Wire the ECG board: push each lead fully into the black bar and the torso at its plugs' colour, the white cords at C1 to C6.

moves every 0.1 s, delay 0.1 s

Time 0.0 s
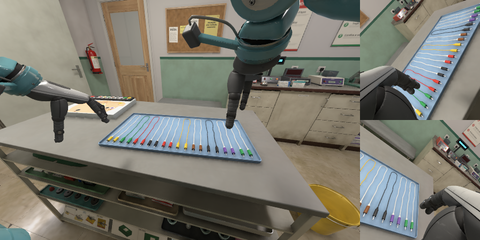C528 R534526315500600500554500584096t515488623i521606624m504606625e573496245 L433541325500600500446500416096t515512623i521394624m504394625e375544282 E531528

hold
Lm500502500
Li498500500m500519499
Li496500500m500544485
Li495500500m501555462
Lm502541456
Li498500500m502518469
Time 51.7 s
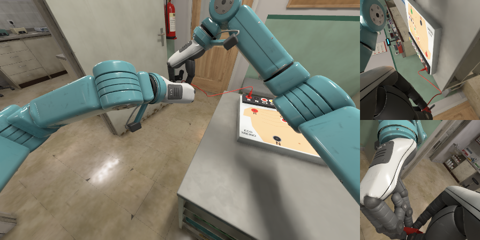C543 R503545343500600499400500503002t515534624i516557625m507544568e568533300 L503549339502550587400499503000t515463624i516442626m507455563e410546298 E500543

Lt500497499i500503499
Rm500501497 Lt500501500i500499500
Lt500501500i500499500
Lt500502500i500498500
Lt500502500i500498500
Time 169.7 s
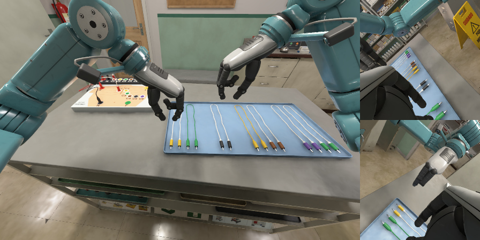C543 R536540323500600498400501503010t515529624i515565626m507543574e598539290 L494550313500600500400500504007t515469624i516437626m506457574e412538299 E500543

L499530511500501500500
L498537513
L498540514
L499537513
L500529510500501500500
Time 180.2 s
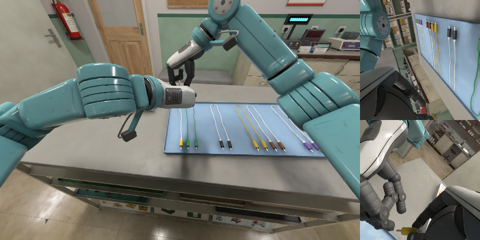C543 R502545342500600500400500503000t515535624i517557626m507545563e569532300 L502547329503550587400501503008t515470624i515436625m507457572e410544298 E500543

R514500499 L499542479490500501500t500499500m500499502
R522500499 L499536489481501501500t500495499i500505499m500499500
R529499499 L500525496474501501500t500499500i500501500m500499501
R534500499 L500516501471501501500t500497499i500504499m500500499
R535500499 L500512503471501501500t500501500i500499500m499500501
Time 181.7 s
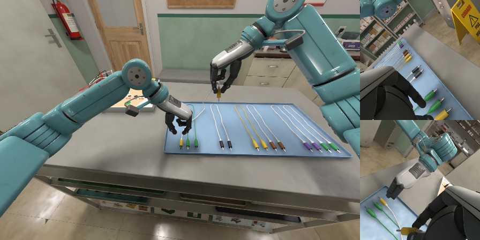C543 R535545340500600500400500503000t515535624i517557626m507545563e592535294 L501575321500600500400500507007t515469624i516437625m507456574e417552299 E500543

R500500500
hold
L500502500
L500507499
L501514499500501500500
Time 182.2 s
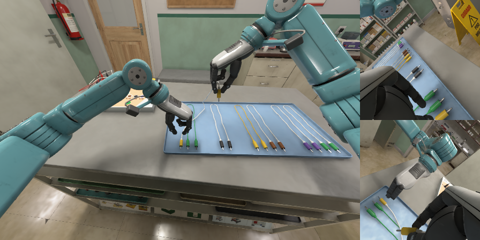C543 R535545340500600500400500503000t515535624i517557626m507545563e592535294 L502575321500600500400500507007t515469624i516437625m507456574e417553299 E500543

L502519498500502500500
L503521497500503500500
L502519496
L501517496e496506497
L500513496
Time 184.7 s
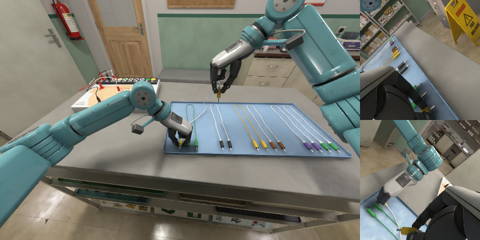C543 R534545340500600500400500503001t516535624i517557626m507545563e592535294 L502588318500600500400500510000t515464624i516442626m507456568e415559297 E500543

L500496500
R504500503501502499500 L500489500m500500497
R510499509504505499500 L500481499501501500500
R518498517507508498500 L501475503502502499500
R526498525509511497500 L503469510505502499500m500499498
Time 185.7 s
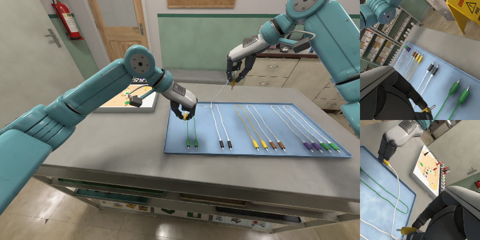C543 R554543358511597521406504533001t516535624i517557626m507545563e598533290 L507565334508596526402503518000t515464624i516442626m507455562e421548301 E500543

R531499531512514496500 L511469543523506495500
R531498531512514497500 L511469543523506495500
R532498531512515497500 L511470543523506495500e512487503
R530498530512514496500 L511472541522505495500
R527499527511513496500 L509474537520505495500
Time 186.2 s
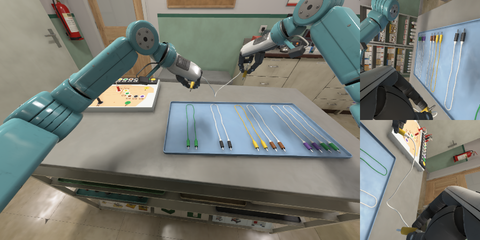C543 R572542375525590535418501557001t516535624i517557626m507545563e601533289 L514548358521577560405503531000t515464624i516442626m507455562e428541303 E500543

R521499522508510497500 L508479532517504496500
R515499516506507498500 L506483526514503497500
R508499509504504499500 L505486520511502498500
R503500503 L503490514508502498500
L502495508
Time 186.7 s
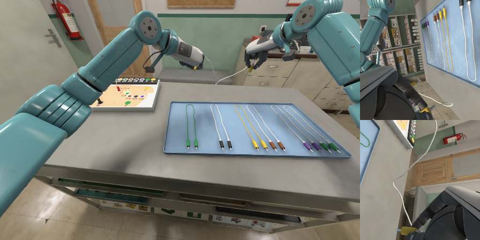C543 R581541384534585541426497568001t516535624i517557626m507545563e601533289 L518537373530558576407500537000t515464624i516442626m507455562e435538304 E500543

L501498503502500499500
hold
hold
hold
hold
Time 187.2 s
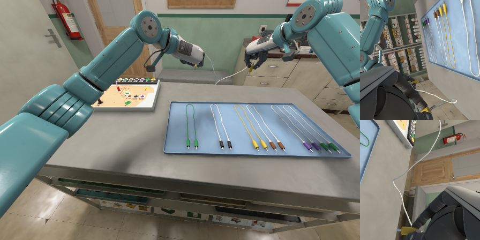C543 R581541384534585541426497568001t516535624i517557626m507545563e601533289 L519536374531555577407500538000t515464624i516442626m507455562e436538304 E500543

hold
hold
B501502501
B504508504
B507516508
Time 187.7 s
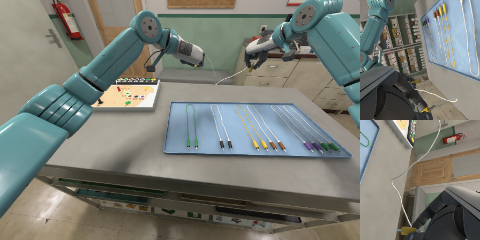C543 R581541384534585541426497568001t516535624i517557626m507545563e601533289 L519536374531555577407500538000t515464624i516442626m507455562e436538304 E500543

B511524513
B515532517
B518539521
B520545524
B522550526
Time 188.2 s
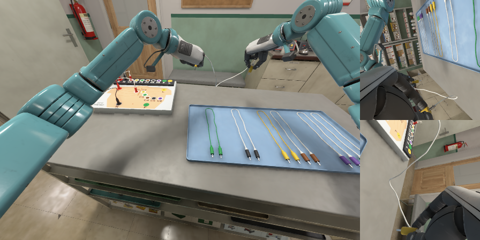C543 R581542384534585541426497567001t516535624i517557626m507545563e600533289 L519536374531555577407500538000t515464624i516442626m507455562e436538304 E500543

L499500500 B524555528
B526558531
Lt502490497 B527560532
B527561533
B526561533
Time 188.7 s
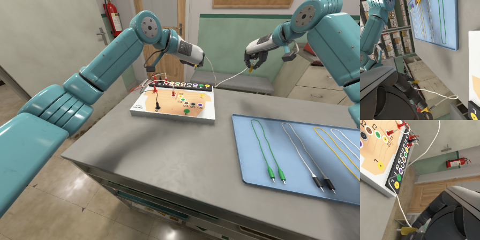C543 R581541384534585541426497568001t516535624i517557626m507545563e605533286 L519537374531555577407500538000t516464624i516442626m507455562e441538303 E500543

B526560532
B526558530
B524555529
B522550527
B520545524
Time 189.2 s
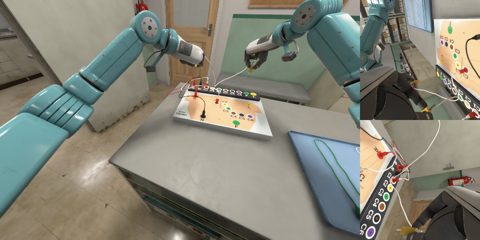C543 R581542384534585541426497568001t516535624i517557626m507545563e601533288 L519537374531556577407500538000t516464624i516442626m507455562e436538304 E500543

B517538520
B514531516
B511524513
B508516509
L501500500 B504508504
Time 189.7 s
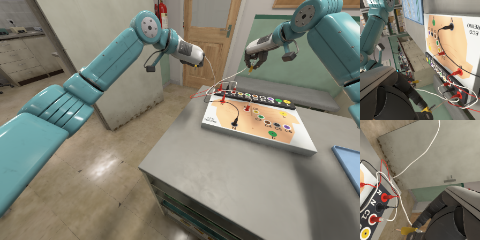C543 R581541384534585541426497568001t516535624i517557626m507545563e602533288 L519537374532555577407500538000t516464624i516442626m507455562e438538304 E500543

hold
hold
hold
hold
hold
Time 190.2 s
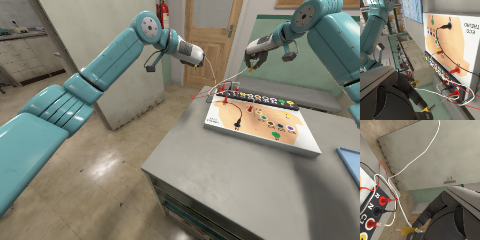C543 R581541384534585541426497568001t516535624i517557626m507545563e601533289 L519537374531555577407500538000t516464624i516442626m507455562e436538304 E500543

hold
hold
hold
hold
hold
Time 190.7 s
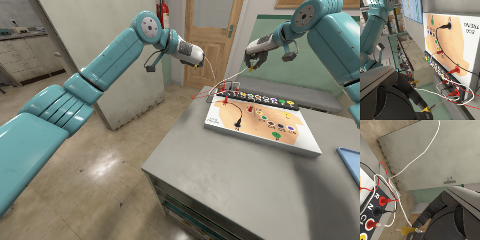C543 R581541384534585541426497568001t516535624i517557626m507545563e601533289 L519537374531555577407500538000t516464624i516442626m507455562e436538304 E500543

hold
hold
hold
hold
R504507503 L506505500
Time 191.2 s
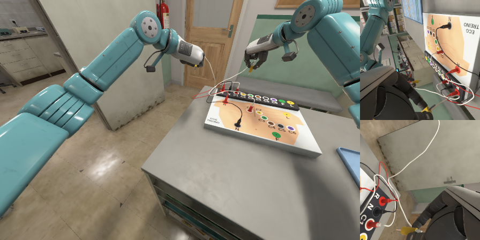C543 R581541384534585541426497568001t516535624i517557626m507545563e601533289 L519537374531555577407500538000t516464624i516442626m507455562e436538304 E500543

R508515506 L512510501
R513524509500501500500 L519516502
R515530512501501499500 L523519502500501500500
R514538512 L523520501
R510541511 L521519501
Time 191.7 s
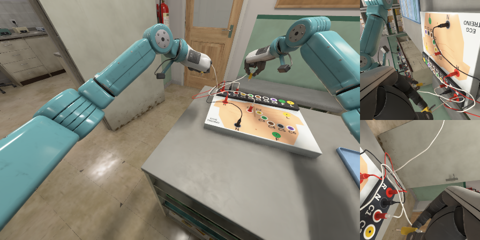C543 R586551387535584541427497568001t516535624i517557626m507545563e601537289 L526543375532556577408500538000t516464624i516442626m507455562e441540304 E500543

R504537507500501500500 L516514501
R499529504 L510508501
R497519502 L504504500
R498511501
hold
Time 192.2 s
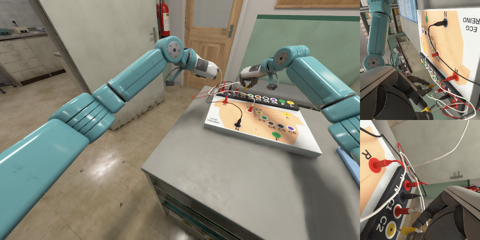C543 R588568391535584541428497569001t516535624i517557626m507545563e600545288 L533549375532556577408500538000t516464624i516442626m507455562e447543303 E500543

R500501500
hold
hold
R500501500499500500500
R500502500496500500500
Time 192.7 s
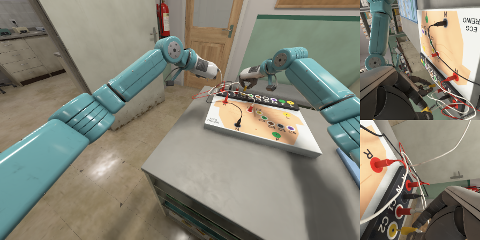C543 R588569391535584541427497569001t516535624i517557626m507545563e600546288 L533549375532556577408500538000t516464624i516442626m507455562e447543303 E500543

R500503500495500500500
R500504500
R500505499
R501506499
R501506500
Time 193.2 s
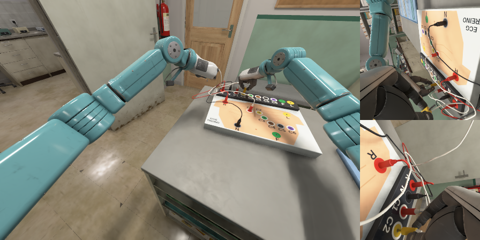C543 R588571390535586537427500569001t516535624i517557626m507545563e598545290 L533549375532556577408500538000t516464624i516442626m507455562e447543303 E500543

R500507500499500500500
R500508500
hold
hold
hold
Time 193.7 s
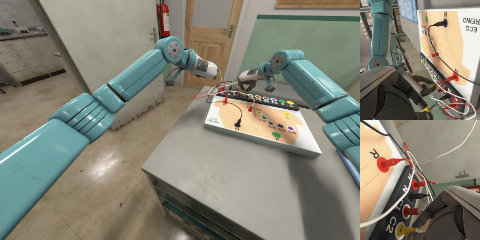C543 R588573391535586537427500569001t516535624i517557626m507545563e599546290 L533549375532556577408500538000t516464624i516442626m507455562e447543304 E500543

R501502500t501509497i501491497
R501500500t500502500i500498500
R501497500498500501500t500499500i500501500
R501494500496500503500t500498500i500501500
R501492501495500505500t500498499i500501499
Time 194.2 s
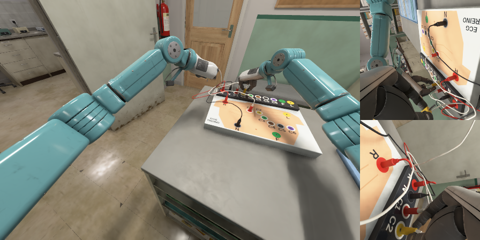C543 R589572390534587535427501569003t516533625i516559626m507545562e598545290 L533549375532556577408500538000t516464624i516442626m507455562e447543303 E500543

R500493501496500505500t500498500i500502500
R500497500t500498500i500502500
R500499500t500499500i499503500m500499504
R500500500499500500500
Rt500503500i500495499m499499511
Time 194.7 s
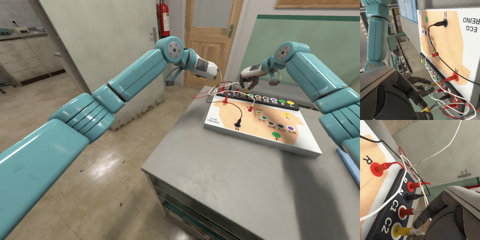C543 R589570390529591531427500569006t515531624i516561626m507544565e595541292 L533549375532556577408500538000t516464624i516442626m507455562e447543304 E500543

Rt500504501
Rt500504500
Rt499505500i500496500
Rt499505500
Rt500501500i500500499
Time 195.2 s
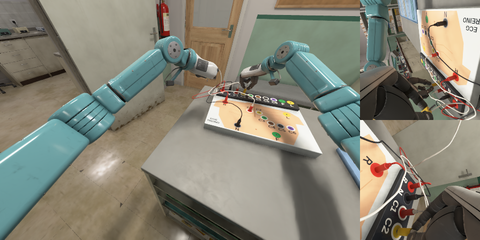C543 R588570390529591530427501569000t515536625i516556626m506543574e594541292 L533549375532556577408500538000t516464624i516442626m507455562e447543303 E500543

Rt501504498i501496498m500500499
Rt501508497i501492497m500500497
Rt501510496i501491497
R500502500t501509497m500500497
R500505499t501506498i501495498m500500497
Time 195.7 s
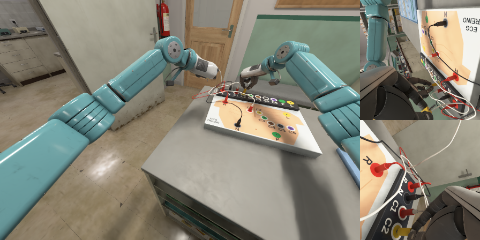C543 R589570390529591530427501569000t515537624i516555625m506543572e594541292 L533549375532556577408500538000t516464624i516442626m507455562e447543304 E500543

R501508499t500503499i500497499m500500497
R502511499t501505499i501496499m500500497
R502513499i501495499m500500497
R502514499m500500497 Lt500490497
R502515499m500501498
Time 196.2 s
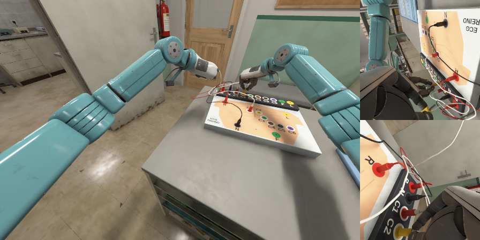C543 R588571390529590532427499569000t514537624i516555625m506544567e595543292 L533549375532555577408500538000t516464624i516442626m507455562e447543304 E500543

R502513500
R502512500 L501500501
Rm500500501
hold
hold
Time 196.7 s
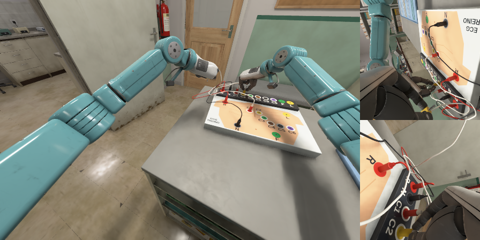C543 R588572391529590532427499569000t514537624i516555625m506545566e596543292 L533549375532555577408500538000t515464624i516442626m507455562e448543304 E500543

R502508500
R501505500t502504499i501496499
R501502500t500501500i500499500
R500499500t500499500i500501500
R499496499t500499500i500501500
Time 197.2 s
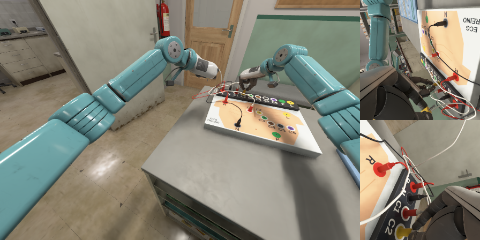C543 R588572390529591531427500569000t514537624i516555625m506545567e595543292 L533549375532556577408500538000t515464624i516442626m507455562e447543304 E500543

R499493499t500498500i500502500
R499489498t500497500i500502500
R497486497t500494500i499506500m500500501
R497478495t501495500i499507500m500500502
R499468493t501496500m500500502e505484497
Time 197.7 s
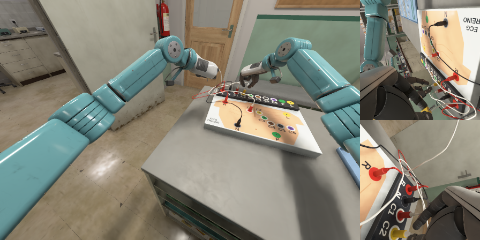C543 R587566389529591530427501569005t514532624i516560625m506545567e595541292 L533549375532556577408500538000t515464624i516442626m507455562e447543303 E500543

R503457490m500500502e506477496
R505450486m500500502
R497448481499497501500m500500502
R486452476497494501500i500501500m500500502
R469467473494491502500m500500502
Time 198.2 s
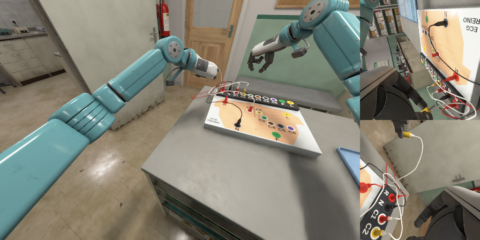C543 R586542382528591531425500567010t515529624i515564625m506545571e598530290 L533549375532556577408500538000t515464624i516442626m507455562e447543304 E500543

R453483472493488502500m500500502 L499500499
R445494473492487503500 L495500494500499500500
R443499474492487503500m500500501 L489500487500497500500
R442501474492486503500m500499501e486500507 L482500479501494500500
R442501473492486503500 L478501472502492500500
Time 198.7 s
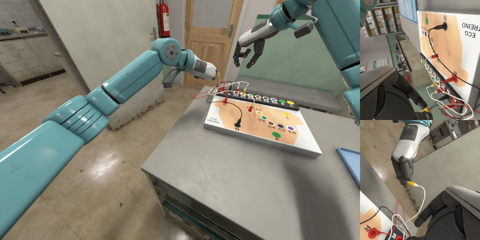C543 R560535368518595524413504549010t515529624i516565625m506544573e594527292 L530549371530555578406500535000t515464624i516442626m507455562e443544304 E500543

R442500473492486504500m500499501 L477501469501491500500
R442500474491486504500m500500501 L477501469501491500500
R443500475491486503500 L476501469501491500500
R443500475492487503500 L476500469501491500500
R445500475493487503500 L476500469501492500500
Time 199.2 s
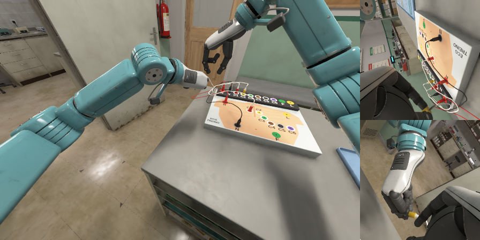C543 R529535354507599513403504524010t515529624i516565625m506544574e583527297 L516549355516553583402499520000t515464624i516442626m507455562e425550302 E500543

R449500477493488503500 L477500470501492500500
R457500480494490503500 L478501472501492500500
R465500484495492502500 L481500475501492500500
R476501489497494502500 L486500481501494500500e489499496
R485500493498496501500 L491501488
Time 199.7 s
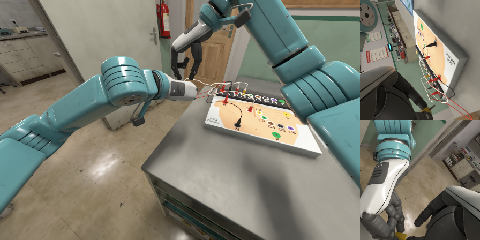C543 R505535344502600503400501506010t515529624i516565625m506544574e568527300 L504549341504550586400500505000t515464624i516442626m507455562e415553298 E500543

R493500497 L496501495
L499500499499499500500
hold
hold
hold
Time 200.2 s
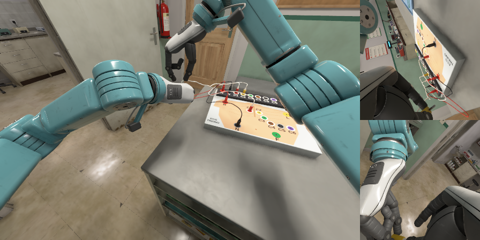C543 R502535342501600502400501503010t515529624i516565625m506544574e564527300 L502549339503551586400500503000t515464624i516442626m507455562e412553297 E500543

hold
R502506501499501503500e509506500
R503512502498502505500
R504517502497503505500
R503518502498503505500
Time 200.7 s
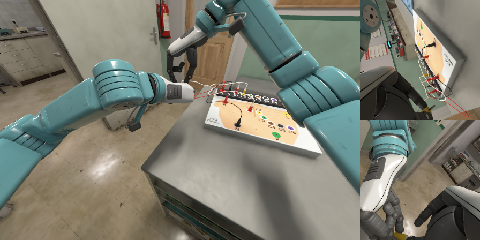C543 R503538343496600500400496505010t515529624i516565625m506544574e567529300 L502549339503551586400500503000t515464624i516442626m507455562e413553297 E500543

R501516501499502504500 Lt502490497
R500513500
R499509500
R500505500
hold
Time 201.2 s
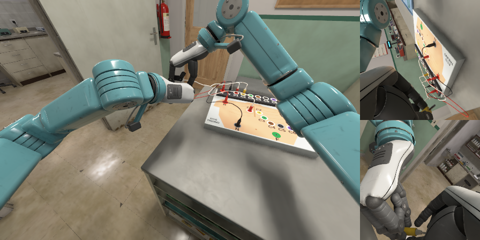C543 R503545343492600499401492508010t515529624i516565625m506544574e571537300 L502549339503551586400500503000t516464624i516442626m507455562e413553297 E500543

R500501500
Rt501503500i500498500
Rt500505500i500495500
hold
Rt500504500i500495500
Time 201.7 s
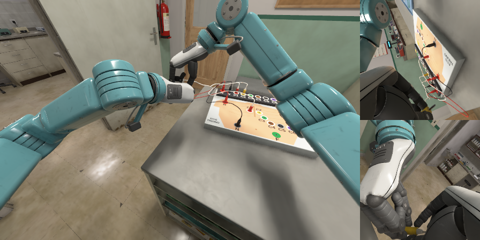C543 R503546343492600499401492508005t515532624i516562626m506544574e571537300 L502549339503551586400500503000t516464624i516442626m507455562e413553297 E500543

Rt500504500i500495500
Rt500504500i500495500
Rt500502499i500497499
Rt501507497i502491496m500500498
Rt502513495i503486494m500500497
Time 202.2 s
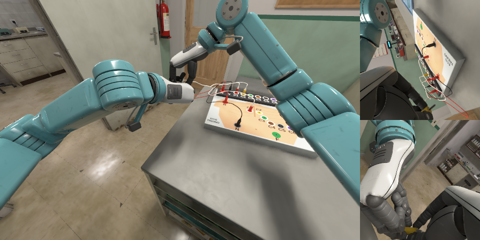C543 R503545343492600499401492508001t515535624i516559626m506544574e571537300 L502549339503551586400500503000t516464624i516442626m507455562e413553297 E500543

Rt502515495i503485494m500500497
Rm500500497
Rm500500497
Rm500500497
Rm500500497
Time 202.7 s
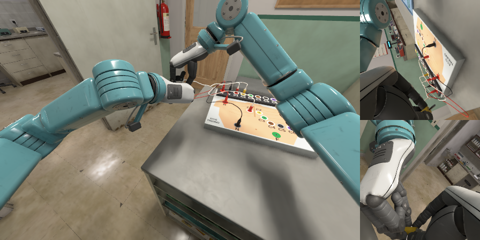C543 R503546343492600499401492508000t515536624i517558625m506544569e571537300 L502549339503551586400500503000t516463624i516442626m507455562e413553297 E500543

hold
Rm500500497
Lt501495498i501505498
Rm500500497 Lt500501500i500501500
Li500499500
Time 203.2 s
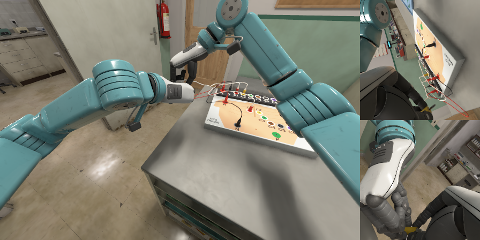C543 R503546343492600499401492508000t515536624i517558625m506544566e571537300 L502549339503551586400500503000t516464624i516441626m507455562e413553297 E500543

Lt500502500i500499500
Rm500501498 Lt500502500i500498500
Lt500503500i499498500
Lt500503500i499496499
hold
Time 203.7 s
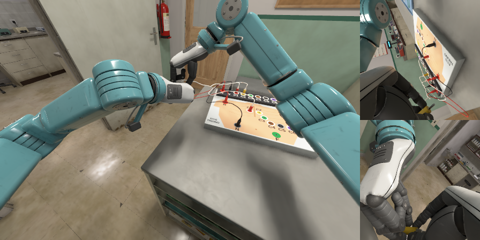C543 R503546343492600499401492508000t515536624i517558625m506545563e571537300 L502549339503551586400500503005t516467624i516438626m507455562e413553297 E500543

Lt500502500i500498500m500500501
Lm500501505
L500499497m500501504
L500496493m500501507
L500492486t500501500m500500504
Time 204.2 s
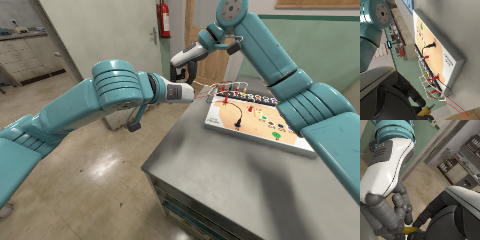C543 R503546343492600499401492508000t515536624i517558625m506545562e571537300 L502549338502551586400500503008t516469624i515436626m507456566e413553297 E500543

L499488479
R503500500 L491488479m499500502
R508501501501501499500 L478491485m499500502
R515503502503502499500 L471495492
R524504503504503498500 L473498497m500500502
